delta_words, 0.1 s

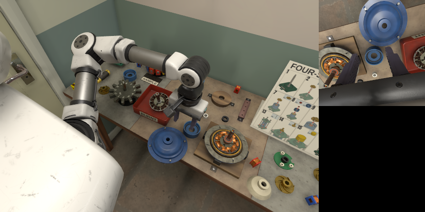R 84 522 355, -1 100 0, -84 -1 54, 53. Base. Camera 1499, 0 77 63, 100 1 0

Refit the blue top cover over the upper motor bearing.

R left 40 down 25 away 3 B500500500
